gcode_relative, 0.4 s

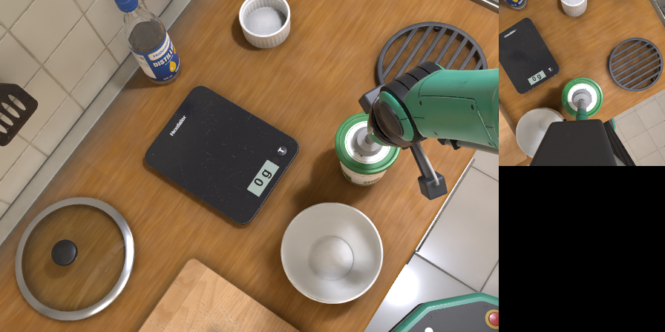R 227 -466 113, 8 -22 -97, -94 -33 0, 40. Camera 353 -177 965, 6 -32 -95, -98 18 -12

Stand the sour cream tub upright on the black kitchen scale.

G91 G1 X-1.1 Y0.4 Z-5.4 A-0.1 B-0.3 C0.0 S0.0
